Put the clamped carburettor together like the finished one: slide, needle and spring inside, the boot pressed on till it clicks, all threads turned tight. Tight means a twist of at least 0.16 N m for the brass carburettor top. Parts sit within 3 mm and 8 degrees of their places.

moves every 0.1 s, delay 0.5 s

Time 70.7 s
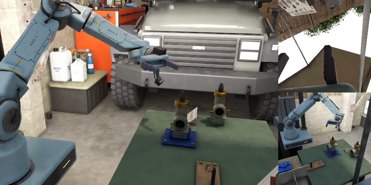C519 R532554460560512421580498560072e430514485

hold
hold
hold
hold
hold
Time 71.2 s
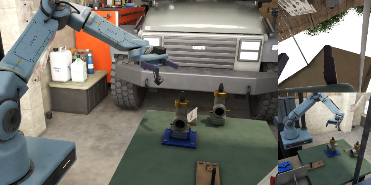C519 R531553460560511421580498560072e430514485

hold
hold
hold
hold
hold
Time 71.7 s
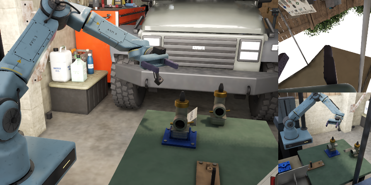C519 R531553460560511421580498560072e430514485

done
